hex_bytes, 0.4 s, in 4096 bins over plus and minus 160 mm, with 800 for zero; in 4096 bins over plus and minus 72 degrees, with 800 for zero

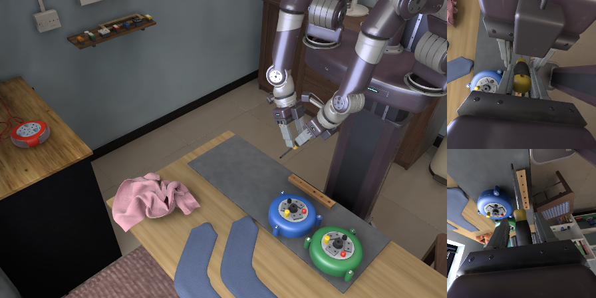R 236 764 903, 31 89 -32, 74 -1 67, 52. L 254 742 882, -33 87 36, 75 1 66, 31. Base. Camera 976, 0 67 75, 100 0 0

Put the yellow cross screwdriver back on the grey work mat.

8077FC865800800800711800800800800800800D7D800800800
